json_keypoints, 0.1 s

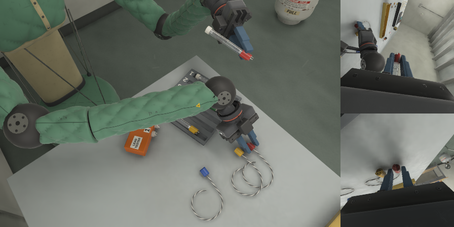R 1007 248 20, 65 10 -76, 5 98 17, 23. L 861 328 249, 90 -40 -16, 22 10 97, 17. Camera 1091 -120 746, -39 32 -86, 68 73 -4
{"right": {"points": [930.0, 235.9, 110.9, 1006.4, 226.4, 16.4, 1008.6, 269.0, 23.8]}, "left": {"points": [752.5, 376.1, 267.5, 864.8, 329.8, 266.5, 856.8, 326.0, 230.6]}}

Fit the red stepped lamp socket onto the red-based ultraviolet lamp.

{"right": {"points": [930.0, 236.2, 110.8, 1007.1, 238.2, 18.4, 1008.1, 257.9, 21.8]}, "left": {"points": [752.6, 376.0, 267.5, 863.0, 328.9, 258.3, 858.7, 326.8, 238.8]}}
